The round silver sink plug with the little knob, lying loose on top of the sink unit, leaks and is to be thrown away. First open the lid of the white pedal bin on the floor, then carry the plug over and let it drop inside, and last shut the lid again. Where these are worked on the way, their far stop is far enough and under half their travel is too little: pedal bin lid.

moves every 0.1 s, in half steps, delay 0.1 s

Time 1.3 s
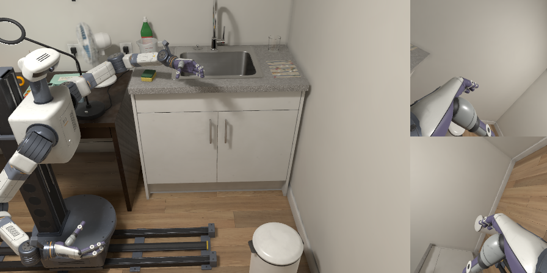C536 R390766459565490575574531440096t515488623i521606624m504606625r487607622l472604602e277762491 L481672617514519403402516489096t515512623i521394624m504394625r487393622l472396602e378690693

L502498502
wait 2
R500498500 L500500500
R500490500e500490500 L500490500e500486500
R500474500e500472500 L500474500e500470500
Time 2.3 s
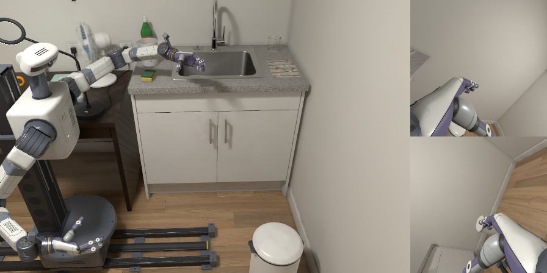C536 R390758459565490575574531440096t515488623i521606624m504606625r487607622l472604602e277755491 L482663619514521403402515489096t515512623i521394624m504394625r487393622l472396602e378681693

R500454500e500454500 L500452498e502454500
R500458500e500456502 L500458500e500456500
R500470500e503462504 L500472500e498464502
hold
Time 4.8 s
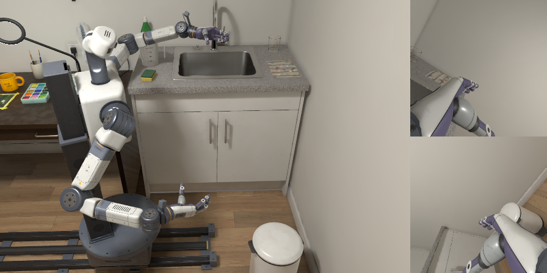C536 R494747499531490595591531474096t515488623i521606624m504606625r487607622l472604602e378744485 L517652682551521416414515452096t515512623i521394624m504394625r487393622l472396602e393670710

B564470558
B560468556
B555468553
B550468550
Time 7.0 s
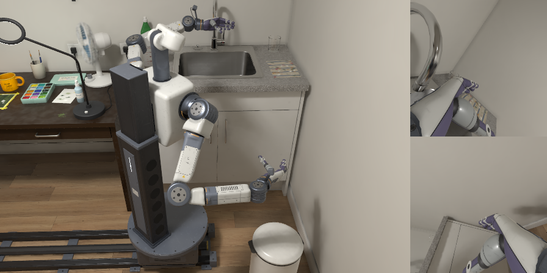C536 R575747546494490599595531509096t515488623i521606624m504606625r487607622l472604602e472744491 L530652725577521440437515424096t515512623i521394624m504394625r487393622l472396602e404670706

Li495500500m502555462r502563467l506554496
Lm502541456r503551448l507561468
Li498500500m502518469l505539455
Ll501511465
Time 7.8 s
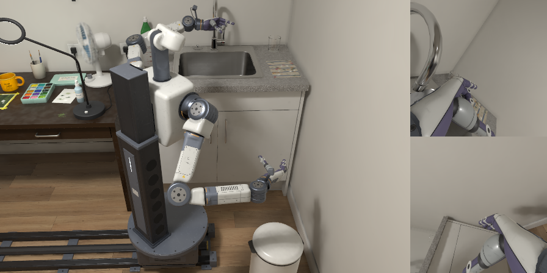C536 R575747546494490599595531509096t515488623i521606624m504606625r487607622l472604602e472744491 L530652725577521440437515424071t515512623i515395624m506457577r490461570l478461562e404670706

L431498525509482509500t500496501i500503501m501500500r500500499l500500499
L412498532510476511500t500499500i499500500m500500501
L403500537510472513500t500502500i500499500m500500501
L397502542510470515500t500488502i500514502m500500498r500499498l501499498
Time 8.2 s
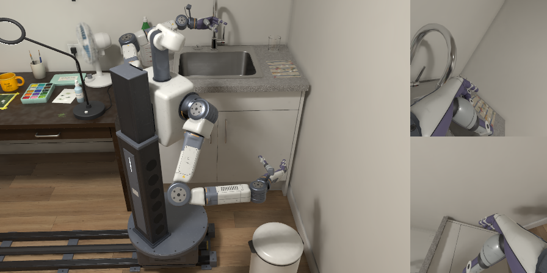C536 R575747546494490599595531509096t515488623i521606624m504606625r487607622l472604602e472744491 L519652730582528450445516418059t515504625i515402626m506457574r490460566l478461559e393667703

L396504544511468517500t500497499i500503499m500499500r499500500l501500500
L396506546511466517500m500500501r500500501e428502465
L400510548509464517500i500495498m500500501r500500501e436504465
L406512549507464517500t500498499i500503499e449512471
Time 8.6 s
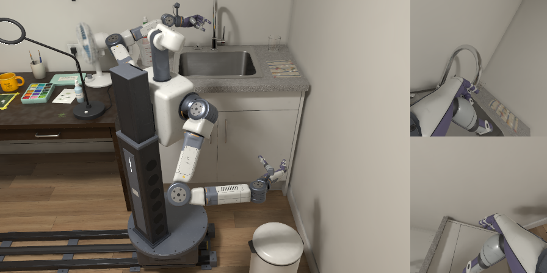C536 R575747546494490599595531509096t515488623i521606624m504606625r487607622l472604602e472744491 L499653739588539471463517409052t515499625i515408626m506456574r490460566l479461559e377666696

L415514550505464517500t500495500i500506500
L423516550503462518500t500494500i500506500
L431518549500462516500t500494500i500505500
L435522549500462516500t500494500i500505500
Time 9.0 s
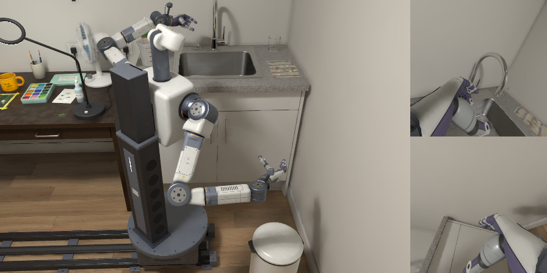C536 R575747546494490599595531509096t515488623i521606624m504606625r487607622l472604602e472744491 L481657750587549495484518403047t515497624i515412625m506456574r490460566l479461559e368669691

L443524549498462514500t500495500i500505500
L451526552498462512500t500495500i500505500
L463530550496462511500t500495500i500505500
L471534551496460511500t500496500i500505500
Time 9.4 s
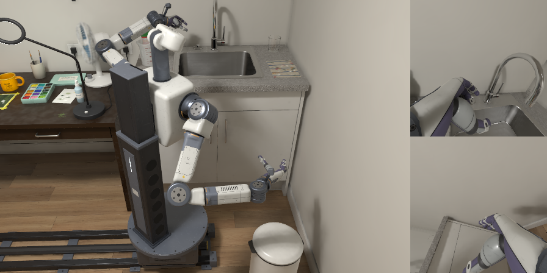C536 R575747546494490599595531509096t515488623i521606624m504606625r487607622l472604602e472744491 L470661759581557514505516401039t515491624i515417625m506456574r490460566l479461559e366671690

L481538549495460509500t500496500i500504500
L489540548495460507500t500496500
L499544549495460505500t500496500
L508546549494460503500t500493499i500508499m500500499r500500499e550468525
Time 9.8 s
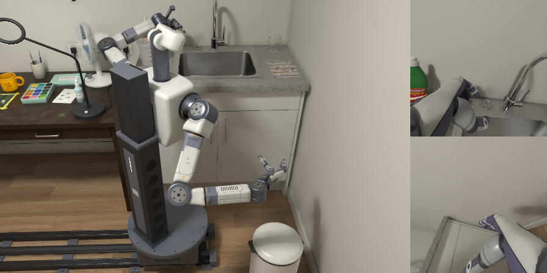C536 R575747546494490599595531509096t515488623i521606624m504606625r487607622l472604602e472744491 L464668770571562532530514406031t515486624i515423625m506456574r490460566l479461559e370669692

L518548550494460501500t500501500i500501500m499500500r499500500e563460527
L526550549494460499500t500493499i500507499m500500499r500500499l500500499
L536554547494460499500t500502501i500496501m500500501r500500501l500500501
L544556546495460497500
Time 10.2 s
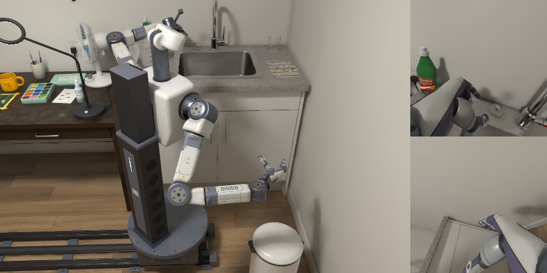C536 R575747546494490599595531509096t515488623i521606624m504606625r487607622l472604602e472743491 L466678782558565549557511419024t515481624i515427625m506457574r490460566l479461559e381662697

L549554543497462496500m500500501l500500501
L552550538497466496500
L549544531499472496500r500500499
L544538526499476494500
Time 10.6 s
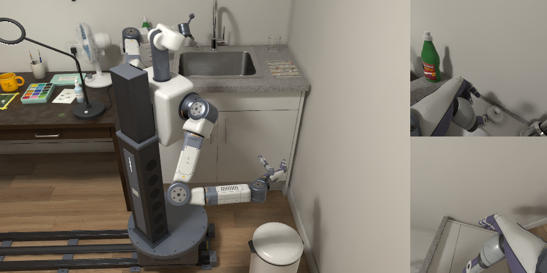C536 R575747546494490599595531509096t515488623i521606624m504606625r487607622l472604602e472744491 L474688790547565560574508434027t515482625i515424626m506457575r490460567l479461560e401659703

L529526518499484496500
hold
hold
hold
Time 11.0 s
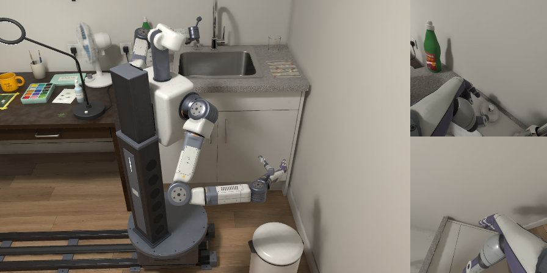C536 R575747546494490599594532509096t515488623i521606624m504606625r487607622l472604602e472744491 L481695795539565565583505445027t515483625i515424626m506457575r490460566l479461560e414661705

hold
L506516515500494500500t500498500i500501500
L513532532502490498500t500499500
L519548544502486498500t500492499i500508499m500500499l500500499
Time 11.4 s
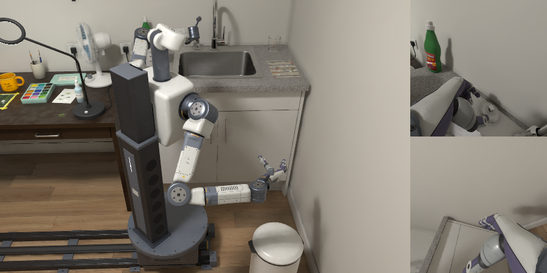C536 R575747546494490599595531509096t515488623i521606624m504606625r487607622l472604602e472743491 L481695795539564566584505446027t515482625i515424626m506457575r490460566l479461560e415661705

L519550548502488498500t500499500i500501500m500500499
L519548542500490500500t500492499i500507499r500500499
L516542536t500501500i500499500m500500501r500500501
L512534526r500500501
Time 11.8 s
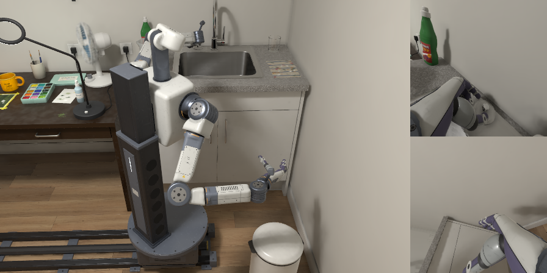C536 R575747546494490599595531509096t515488623i521606624m504606625r487607622l472604602e472743491 L484703803535564569588504452021t515478624i515428625m506457574r490460566l478461559e428667706

L509526521
L506514511
hold
L501508504500498500500t498501500
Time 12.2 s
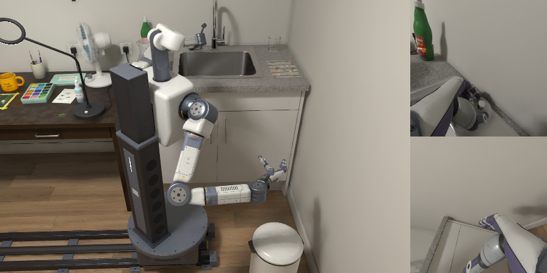C536 R575747546494490599595531509096t515488623i521606624m504606625r487607622l472604602e472743491 L487709808534564569588504453021t517478624i515428625m506457575r490460566l478461559e435672705

Lt497502500
hold
hold
L502500502t497502501
L502494500500500500500
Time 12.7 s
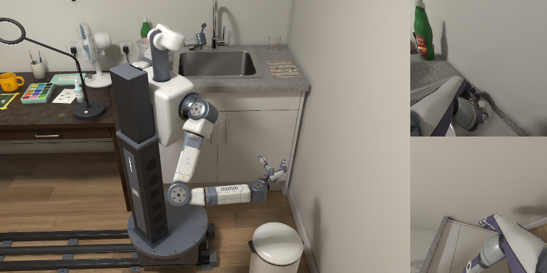C536 R575747546494490599595531509096t515488623i521606624m504606625r487607622l472604602e472744491 L487709808534563570589503454021t516478624i515427625m506457575r490460566l478461559e435672705

L502494500t497502501
hold
hold
Lt501493499i500504500
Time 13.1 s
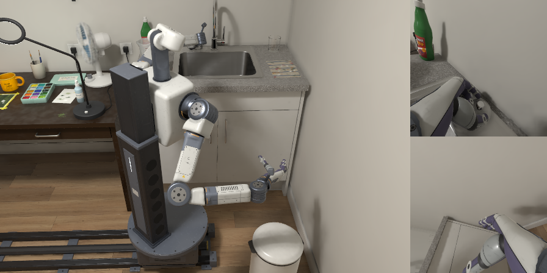C536 R575747546494490599595531509096t515488623i521606624m504606625r487607622l472604602e472744491 L487708808534563570589503454023t514480625i515427625m506457575r490460566l478461559e435671705

Lt501492499
Li499504500
Lt501496500i500504500
Lt501497500i500505500
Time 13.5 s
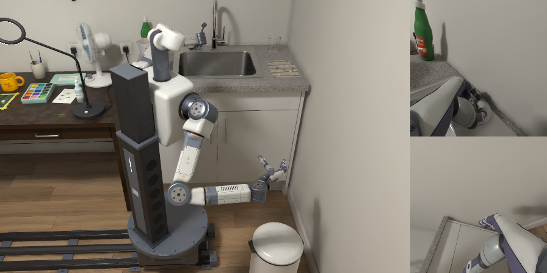C536 R575747546494490599595531509096t515488623i521606624m504606625r487607622l472604602e472744491 L487708808534563570589503454014t514473624i515431625m506457575r490460566l478461559e435671705

Lt500497500i500505500
Lt500496500i500505500
Lt500496500i500505500
Lt500496500i500505500
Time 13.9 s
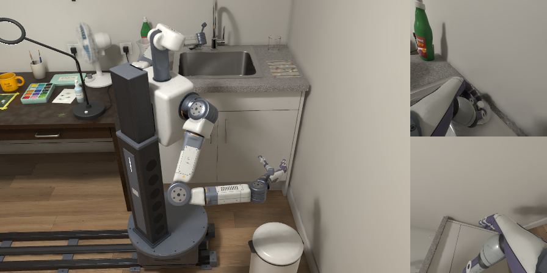C536 R575747546494490599595531509096t515488623i521606624m504606625r487607622l472604602e472743491 L487708808534563570589503454008t515470624i515436626m506457575r490460566l478461559e435671705

Lt500496499i500505499m500500499r500500499
Lt501488496i502513495m500500497r500500497l501499498
Lt502480493i504520492
Lt502480492m500500497r500500497l501499497
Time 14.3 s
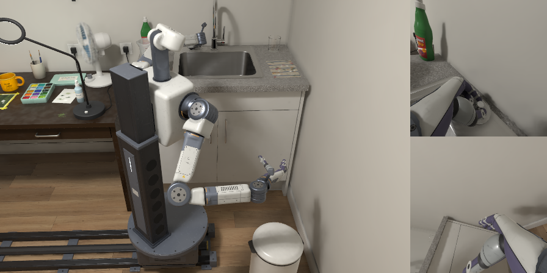C536 R575747546494490599595531509096t515488623i521606624m504606625r487607622l472604602e472744491 L487708808534563570589503454005t515468624i515439625m506457573r490460565l478461559e435671705

Lt501488496i501510496m500500497r500500497
Lt501490496i501509496m500500497r500500497l500500498
Lt499508503i498491503m500500499r500500499l500501500
Lt500503503i499495504m500500505r500500505l500501504
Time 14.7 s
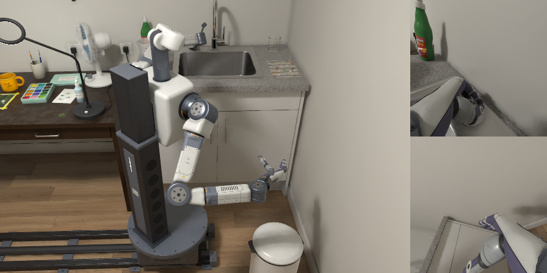C536 R575747546494490599595531509096t515488623i521606624m504606625r487607622l472604602e472744491 L487708808534563570589503454000t515459622i517449622m506456570r490460562l479460556e435671705

Lt500502503i499496503r500500505
Lt500497501i500502501
Lt500498500i500503500
Lt500515500i499486500
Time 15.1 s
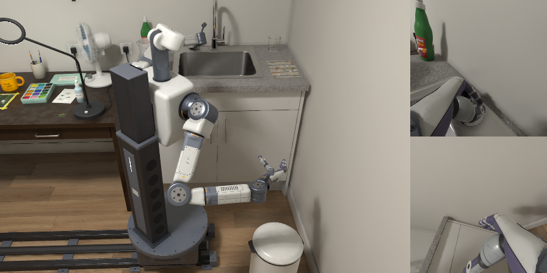C536 R575747546494490599595531509096t515488623i521606624m504606625r487607622l472604602e472743491 L487708808534563570589503454000t515462625i516444626m506457574r490460566l479461559e435671705

Lt500518500i499483500
Li499485499
hold
hold
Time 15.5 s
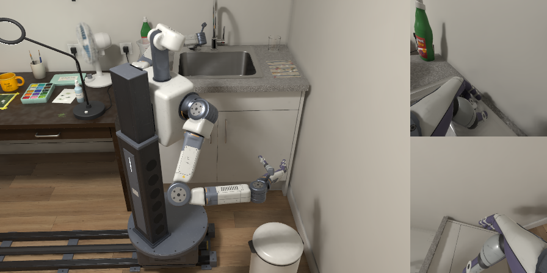C536 R575747546494490599595531509096t515488623i521606624m504606625r487607622l472604602e472744491 L487708808534563570589503454018t515477625i515430626m506457574r490460566l479461559e435671705

hold
hold
hold
L497500494
L491500483m499499501
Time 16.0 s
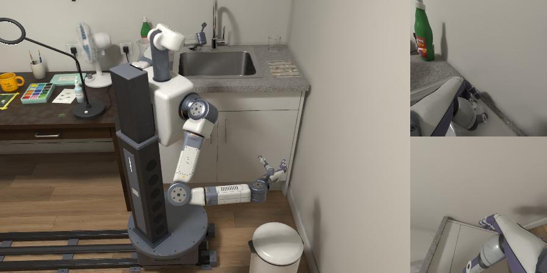C536 R575747546494490599595531509096t515488623i521606624m504606625r487607622l472604602e472744491 L487708808534563570589503454021t515479625i515428625m506457574r490460566l479461559e435671705

L486500476
L486498474
L491500481m500501500
L496500490
